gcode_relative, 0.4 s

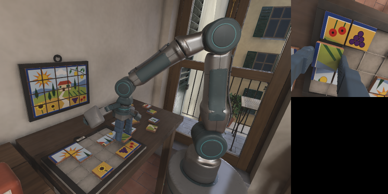R 385 156 910, 6 5 -100, 4 100 5, 55. Base. Camera 27 610 1332, 44 -83 -35, -86 -50 10

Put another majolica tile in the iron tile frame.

G91 G1 X-1.1 Y-0.4 Z-8.4 A0.0 B0.0 C0.2 S48.8
